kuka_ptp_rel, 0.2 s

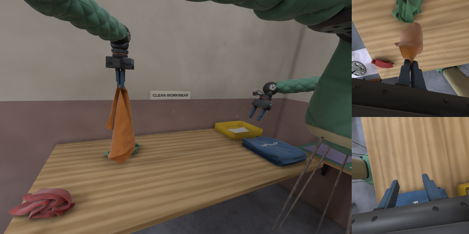R joints 63 67 -85 120 88 -58 -42, 612 -259 274, 0 43 -90, 100 0 0, 51. L joints 91 77 -93 106 88 -87 3, 698 556 451, 1 1 -100, -44 -90 -2, 5. Torso joints 936. Base. Camera -72 625 531, 87 -40 -28, -40 -91 7

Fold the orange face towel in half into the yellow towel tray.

R: PTP_REL {A1 -0.32, A2 -0.41, A3 0.75, A4 -1.20, A5 2.60, A6 1.67, A7 -1.68}
R: GRIP(53.7)
L: PTP_REL {A1 0.45, A2 -1.07, A3 0.98, A4 3.14, A5 -0.05, A6 -0.84, A7 -3.41}
L: GRIP(2.7)
